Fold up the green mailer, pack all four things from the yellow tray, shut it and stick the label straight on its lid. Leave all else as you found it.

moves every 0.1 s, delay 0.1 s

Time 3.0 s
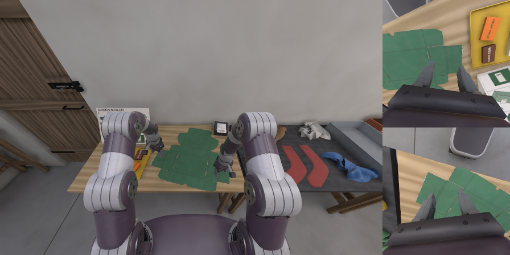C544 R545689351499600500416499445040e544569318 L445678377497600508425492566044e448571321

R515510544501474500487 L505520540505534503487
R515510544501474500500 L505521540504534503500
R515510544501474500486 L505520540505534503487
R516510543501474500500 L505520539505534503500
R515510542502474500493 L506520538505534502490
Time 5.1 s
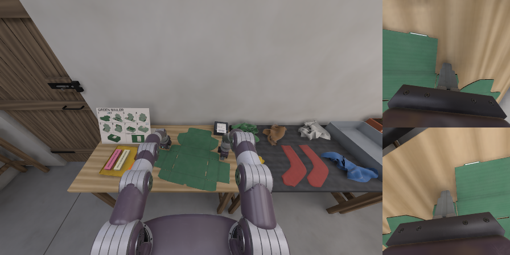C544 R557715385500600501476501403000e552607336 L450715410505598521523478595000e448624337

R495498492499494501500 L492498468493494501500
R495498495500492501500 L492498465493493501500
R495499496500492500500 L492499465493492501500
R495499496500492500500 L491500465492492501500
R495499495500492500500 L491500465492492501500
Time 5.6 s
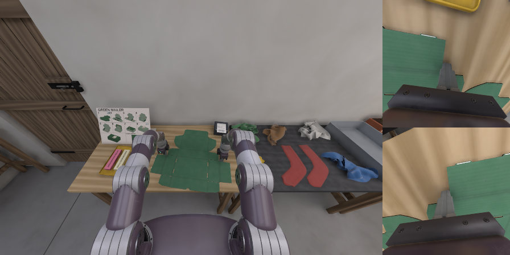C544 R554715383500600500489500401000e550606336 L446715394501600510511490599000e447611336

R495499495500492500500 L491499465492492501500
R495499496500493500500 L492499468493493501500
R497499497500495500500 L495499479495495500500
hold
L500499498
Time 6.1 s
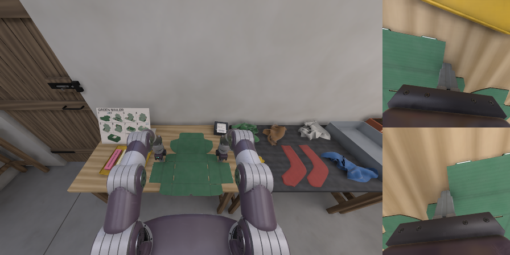C544 R553715382500600500500500400000e549605336 L443715382500600501500499600000e445605335

hold
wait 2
R500498499
R500497498 L500498499
hold
hold
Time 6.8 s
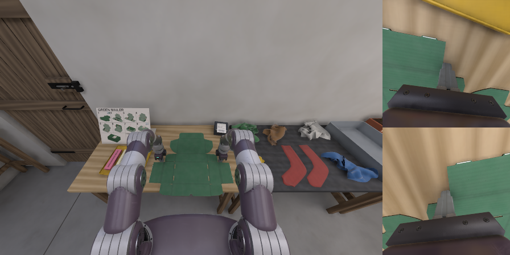C544 R553714382500600500500500400000e549604336 L443715382500600500500500600000e445605335

hold
R497482497501500499510 L504483501500500500510
R493467492503501499521 L510469502500500500524
R485469476506501497500 L526474498
R478484460507501496516 L541490494500500500521
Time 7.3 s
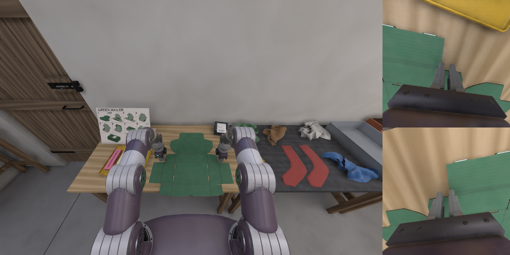C544 R551706379501600503499503400021e547592332 L446708383500600501500499600024e448599333

R474491453508501495500 L549499493
R473493453508501494517 L551501493500500500520
R473493454508501495500 L549501493
R473493454508501496516 L547501493500501500521
R474493452508501496500 L547500492
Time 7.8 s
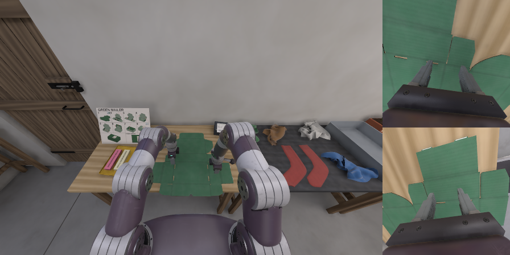C544 R535701354511597520498520402070e534582314 L473708379499600500501500600086e464599332

R474493451509501495517e483502439 L548501492500500499508e516503498
R474493452509501495500e484501445 L541508495e515504499
R475495453508500495507e484499455 L529518496
R479504458506500496500e483505471 L515520499e509513500
R485517465505501497500e481512486 L505518499
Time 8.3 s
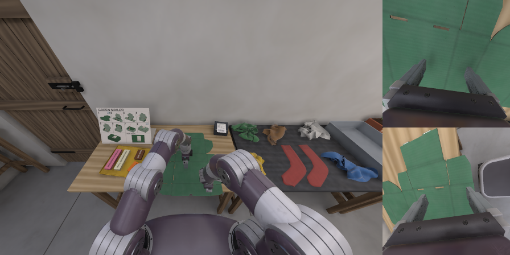C544 R523698333519592534499535406094e525583288 L491712377499600500501500600094e475604333

R491515478e485511496 L500510500
R497508490e493506500
Re498500501
hold
hold
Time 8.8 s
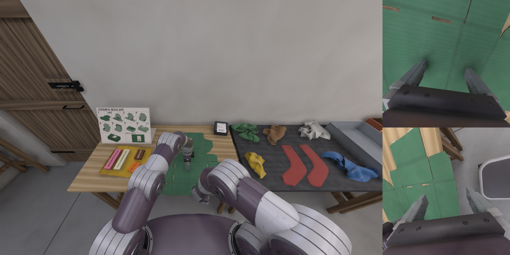C544 R520703325521591536499538407094e522585287 L492715377500600500501500600094e476606333

R499507504
R499516509e492515513
R499521512e491519517 Le500502501
R498521513e492520517 Le500502502
R498514514e493514516
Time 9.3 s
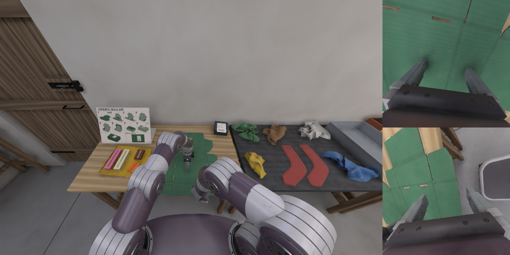C544 R519709329521591536499537407094e519592293 L492714377500600500501500600094e476605333

R499504514e496505514
R499493510e499494508 Le500502500
R499485505501500500494
R499480504
R499479505501500500486
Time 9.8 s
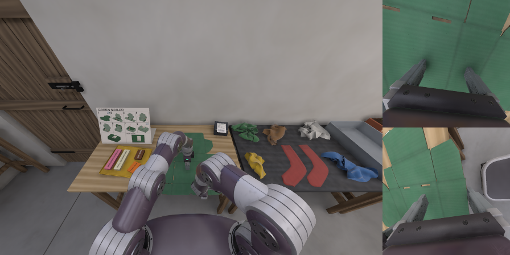C544 R519709334521591536499537407089e518590297 L492715378500600500501500600094e476606333

R499480505
R498482507500500500486
R498484507
R498485508500501501490
R498487509499501501500
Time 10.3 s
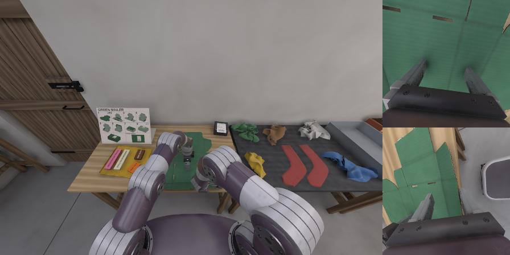C544 R519701336521591535500536407053e519582297 L492715378500600500501500600093e476606333

R498489511499500500488
R499492513499500500500
R499494514499500500493
R499498514498501500500
R499503513497501500497
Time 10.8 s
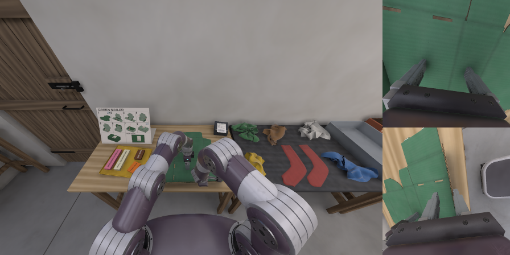C544 R519697342521592532499533406035e519579303 L492715378500600500501500600093e476606333

R499509509495500500500
R499514504493500500491
R499512498489500500500
R499507494485500501490
R500504490484500501500
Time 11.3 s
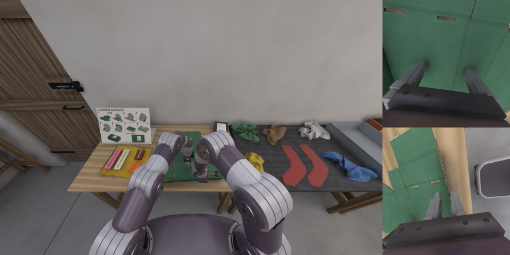C543 R519702344521596518499518402014e516580315 L492715377500600500501500600094e476606333

R500503488486500500486
R500502491492500500500
R502503491495501500500
hold
hold
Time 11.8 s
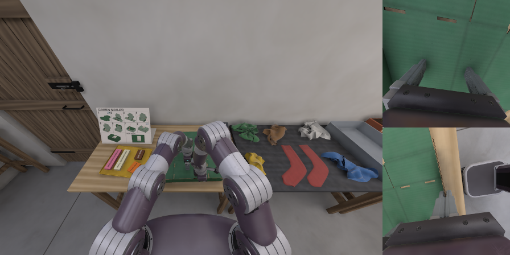C544 R518702341520598505500505400004e515580319 L492715377500600500501500600094e476605333

hold
R503499494496502500510 L499504500
R504494498498501500537
R504490506508500500500 L499505500
R503489513519499500500
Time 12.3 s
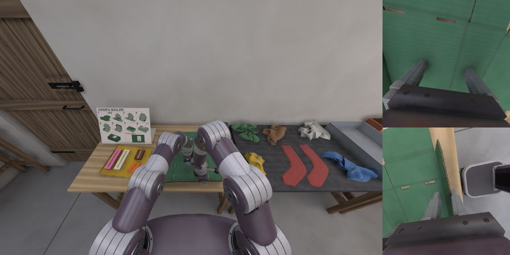C544 R519700342521598506500506400041e516578318 L492715377500600500501500600094e476606333

R502489515524498500494
R501494514518498501500
R500500513507499501500
R499503510
R499503505499501500500
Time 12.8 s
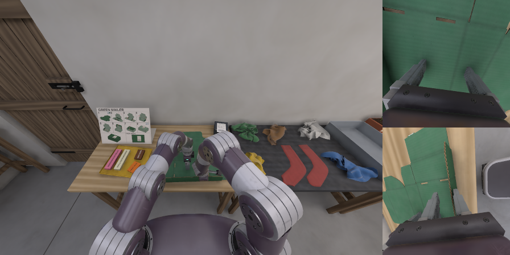C543 R520697349520593531502532405035e519580309 L492715378500600500500500600094e476606334

hold
R500500500500500500500
hold
R500500501500500500497
R500505500497500500500
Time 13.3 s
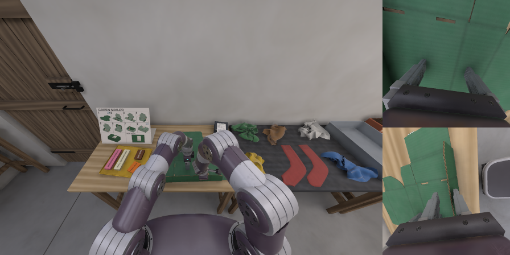C543 R520698349520593531502531405033e519580310 L492715378500600500500500600094e476606334

R500512500494499499491
R501513497489499499500
R501509494484500499490
R500505490483500499500
R500503487486500500486
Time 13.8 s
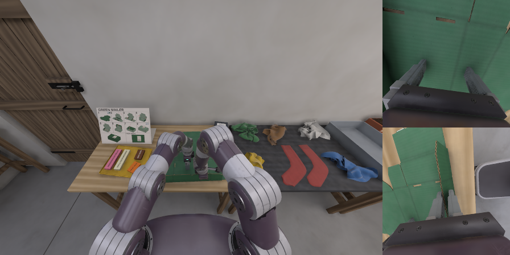C543 R520702348521597513503513401014e516581321 L492715378500600500500500600094e476606334

R500502489491500500500
R499502495496500500500
hold
hold
L493494508502500500482
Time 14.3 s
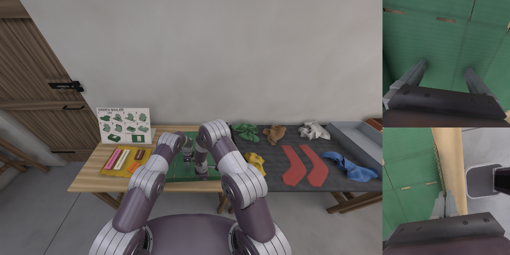C543 R520702344521598503503502400006e516581323 L492715378500600500500500600094e476606334

R499501498 L487485520504500500460
R499501490 L482483535507500500460
R499501481 L478489543508500500460
R500501475499501500500 L476493546509500500460
R500501474498501500500 L477494544509500500460
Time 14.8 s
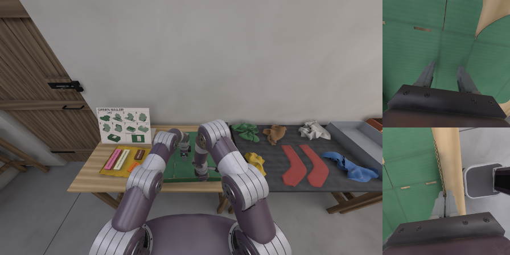C544 R520702340520598504503503400006e515579319 L484710392500600509500491600033e469609335

R500501474 L483501533507500501483
R501501475498501500500 L489508520505500501500
R501501475498501500500 L495507508
R501501475
R501501475
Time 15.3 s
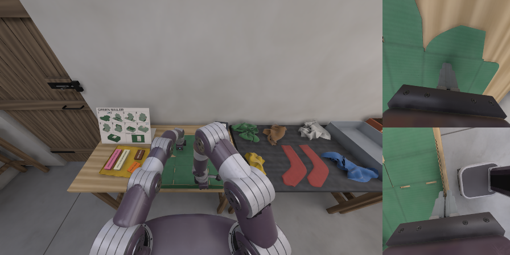C544 R519702328521598502501502400006e513578314 L477711405500599517500483599000e466618337

R501501476498501500500
R501501476 L500500499
R501501476
R501501476
R501501477
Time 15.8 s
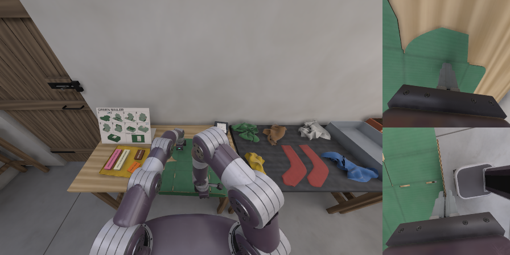C544 R519702317521598502500502400006e511578307 L477712405500598517500483598000e466618337

R501501484
R501501493498501500500
hold
hold
R500501499500500500500
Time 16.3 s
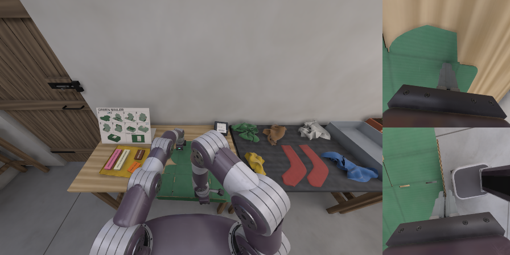C544 R519703312520598500499500400006e511577306 L477712405500598517500483598000e466618337

L501499499
L504503502503501499500
R500499499 L508507506506503499500
R500491500 L510509507507503500500
R500481501 L509508507507503500500
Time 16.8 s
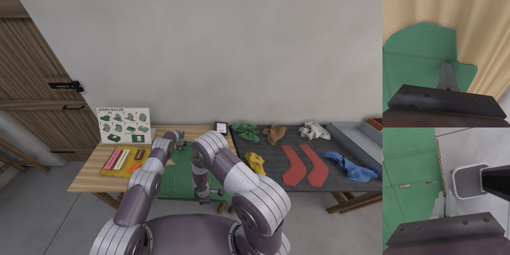C544 R519701312521598500499501400006e511576305 L480714407501597523503477597000e467620337

R500469504 L506505504
R501460508
R502453517
R502451523
R501454529
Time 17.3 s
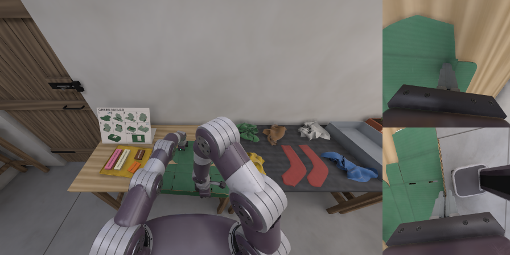C543 R519683318520598500499501400006e518558303 L482715409501596527505473596000e468621337

R501458534
R500463542
R500469549 L501505499500500499500
R499477555505498501500 L501505498
R499485557508497501500
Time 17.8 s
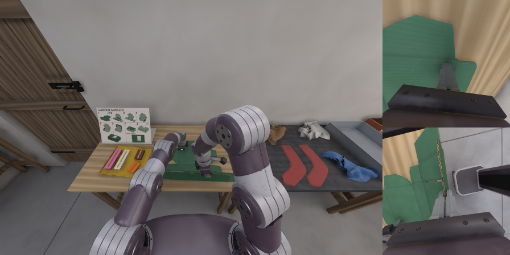C543 R520663336522598496497497400006e525552302 L481715410501596528505472596000e467621338

R499492557508498502500
R500498556508498502500
R500507555508498502500
R500514553508498501500
R500521550507498501500
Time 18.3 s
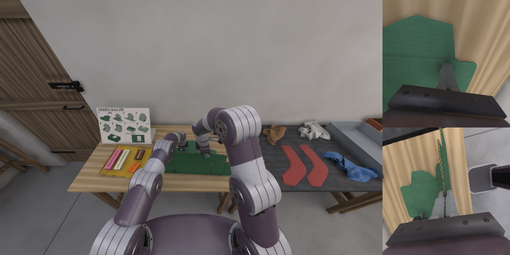C543 R522662363521598505497505400006e526561314 L481715410502596528505472596000e467621337

R499527546507498500500
R499527535506498500500
R499522523
R498512512503498500500
R498505505
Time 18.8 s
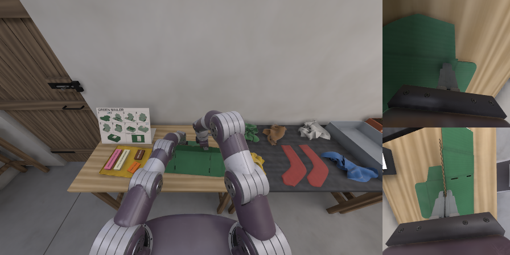C544 R523673381522597512498513401006e525573323 L481715409501596528505472596000e467620337

hold
hold
hold
R497499498500499501500
R497487487499499501500
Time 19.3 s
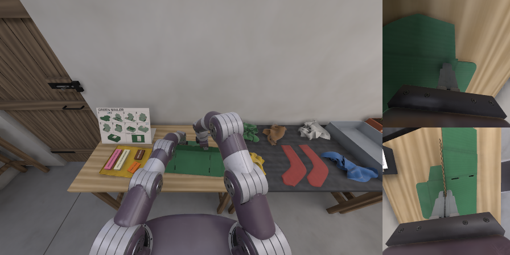C544 R523673382522597513498514401006e525573323 L481715409501596528505472596000e467620337

R496475473497499501500
R496471461496499500500
R497474455495499500500 L498504498500499499500
R497481451495499500500 L483499498499496498500
R498487448495499500500 L466493497497493496500
